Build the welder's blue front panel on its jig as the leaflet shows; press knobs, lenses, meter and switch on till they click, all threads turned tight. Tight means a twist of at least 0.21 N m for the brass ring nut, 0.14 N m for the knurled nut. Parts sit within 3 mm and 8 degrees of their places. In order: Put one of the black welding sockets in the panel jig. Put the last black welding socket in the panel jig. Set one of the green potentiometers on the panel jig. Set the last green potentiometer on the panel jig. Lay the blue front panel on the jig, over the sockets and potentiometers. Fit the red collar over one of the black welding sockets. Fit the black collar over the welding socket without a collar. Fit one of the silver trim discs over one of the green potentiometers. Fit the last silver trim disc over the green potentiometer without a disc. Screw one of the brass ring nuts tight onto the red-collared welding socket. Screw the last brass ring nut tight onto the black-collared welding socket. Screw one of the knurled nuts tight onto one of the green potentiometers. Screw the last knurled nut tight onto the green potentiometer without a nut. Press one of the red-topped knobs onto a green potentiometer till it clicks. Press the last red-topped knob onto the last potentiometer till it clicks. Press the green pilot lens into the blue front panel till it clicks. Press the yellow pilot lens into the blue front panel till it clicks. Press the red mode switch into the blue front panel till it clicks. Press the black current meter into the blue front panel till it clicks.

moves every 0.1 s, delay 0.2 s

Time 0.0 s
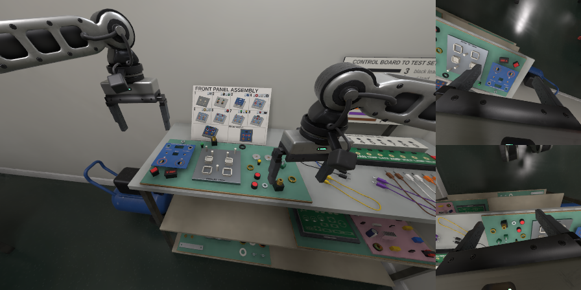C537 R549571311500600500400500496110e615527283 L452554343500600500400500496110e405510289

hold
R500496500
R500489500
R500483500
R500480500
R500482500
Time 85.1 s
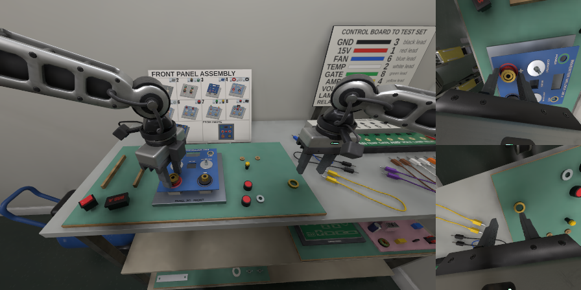C537 R567578324500600500400500500046e620531276 L472578317500600500522500598039e414494286

L500500500500483500500
hold
hold
L500500500500511500480
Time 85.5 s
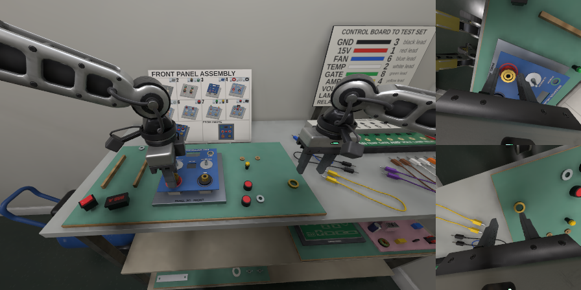C537 R567578324500600500400500500046e620531276 L472578317500600500483500599039e417490284

L500500500500524500500
L500500500500539500500
L500500500500550500500
L500500500500554500500e493511504
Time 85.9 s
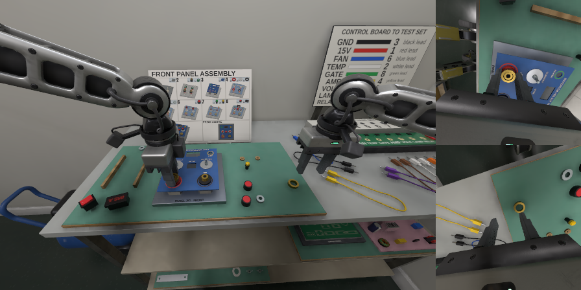C537 R567578324500600500400500500046e620531276 L472578317500600500506500600029e415492285

L500500500500555500500
L500500500500555500500
L500500499500555500500
L500500499500555500500
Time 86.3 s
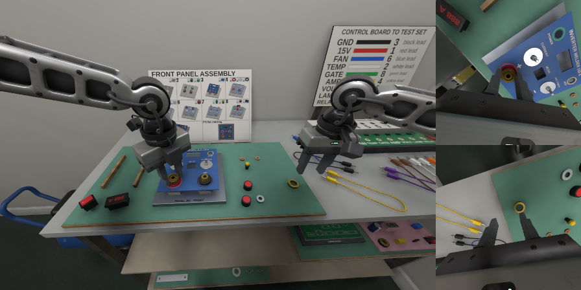C537 R567578324500600500400500500046e620531276 L472578317500600500576500565029e412497287

L500500499500555500500e495510503
L500500499499555500500
L499500499499556500500
L499500500500556500500e497509502
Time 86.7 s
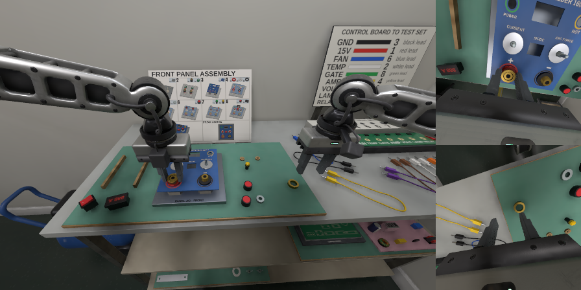C537 R567578324500600500400500500046e620531276 L473578317500600500600500490029e410502288

L499500500500555500500
L499500500500555500500
L499500500500555500500
L499500500500555500500e499507502
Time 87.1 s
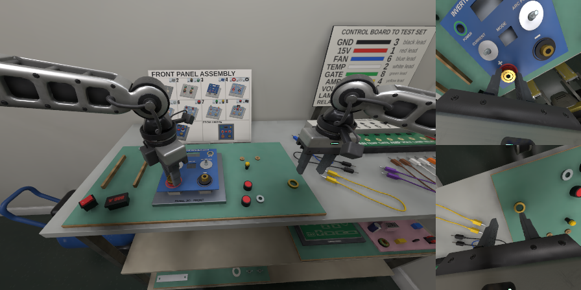C537 R567578324500600500400500500046e620531276 L473578317500600500561500421029e408506289

L499500500500555501500
L499500500500555500500
L499500500500555500500
L500500500500556500500e499505501
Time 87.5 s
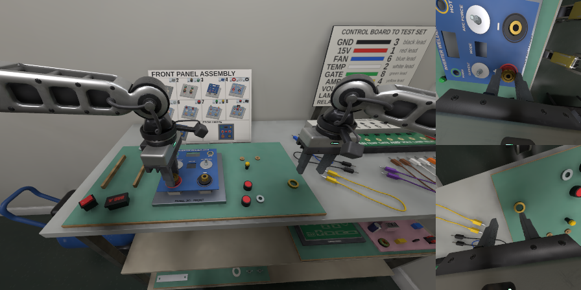C537 R567578324500600500400500500046e620531276 L473578317500600500484500401029e407510290

L500501500500556501500
L500501500500555501500
L499500500500555500500
L499500500499555500500e499505501
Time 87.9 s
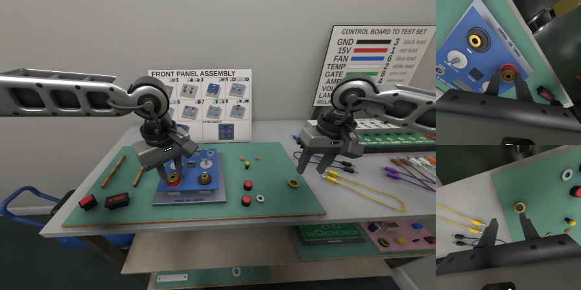C537 R567578324500600500400500500046e620531276 L473578317500600500417500444029e406513291

L499500500499555500500
L500500500500555501500
L500500500500554500500
L499500500500544500500e501503501
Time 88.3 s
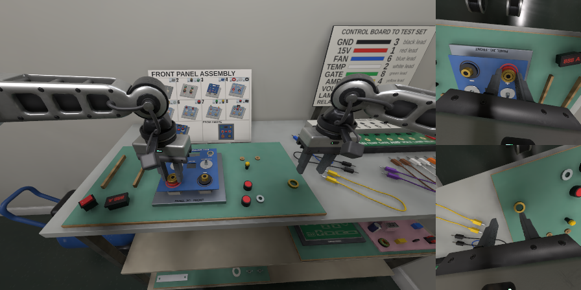C537 R567578324500600500400500500046e620531276 L472578317500600500402500521029e405516291

L499500500500530500510
L500500500500506501500
L500500500500483501500
L500500500500463500500
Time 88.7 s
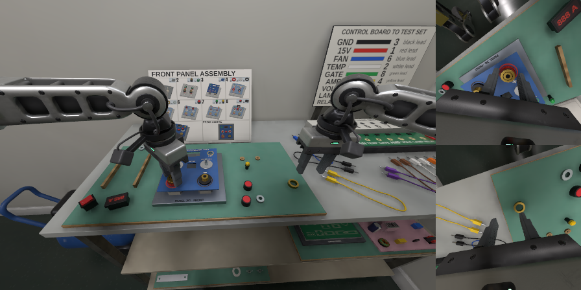C537 R567578324500600500400500500046e620531276 L472578317500600500428500569039e405518291

L500500500500450500500e501493499
L500500500500445500500
L501500500500444500500
L500500499500444500500e501493498
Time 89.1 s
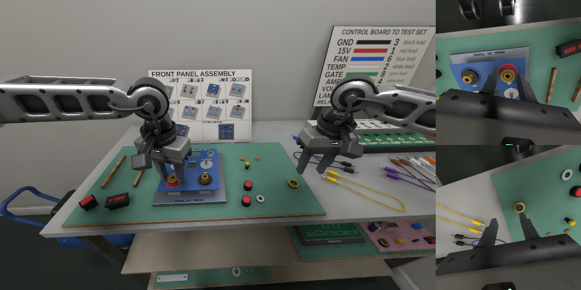C537 R567578324500600500400500500046e620531276 L472578317500600500402500518039e405517291

L500500500500444500500
L500500500500445500500
L500500500500445500500e502492499
L500500500500444500500
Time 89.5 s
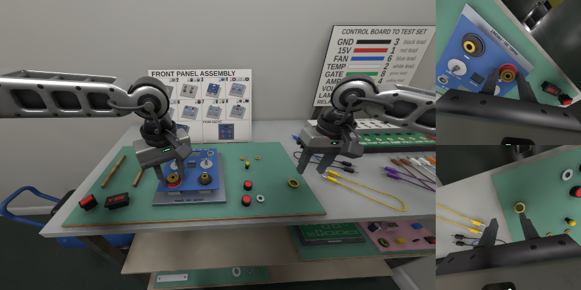C537 R567578324500600500400500500046e620531276 L472578317500600500414500449039e406514291

L500500500500444500500
L500500500500444500500e502492498
L500500500500445500500
L500500500500445500500
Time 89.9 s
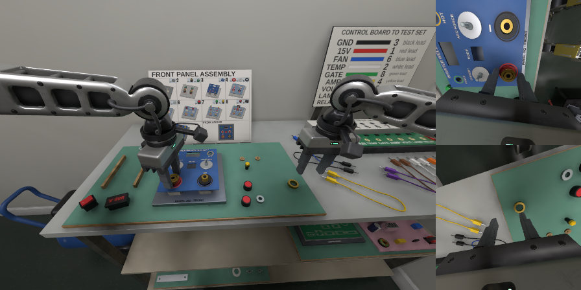C537 R567578324500600500400500500046e620531276 L472578317500600500479499402039e406511290

L500500500500444500500e503490497
L500500500500444500500
L501499500500445500500
L500500500500445501500
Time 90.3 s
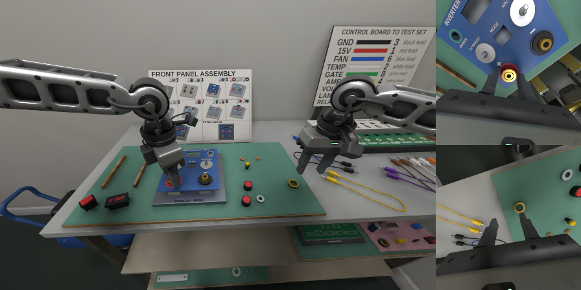C537 R567578324500600500400500500046e620531276 L472578317500600499565499424039e408507289

L500500500500444501500
L500500500500444500500e505487496
L500500500500444500500
L500499500500444500500
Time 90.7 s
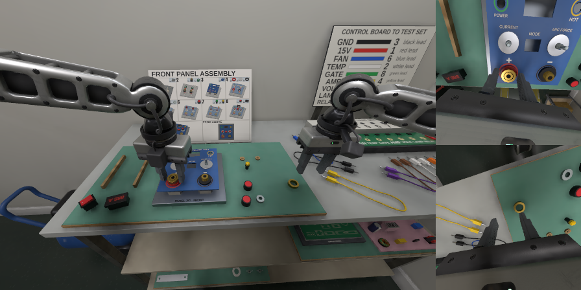C537 R567578324500600500400500500046e620531276 L473578317500600500600500496039e409504289

L500500500500446500500
L500500500500456500500
L500500500500468500500
L500500500500483500500
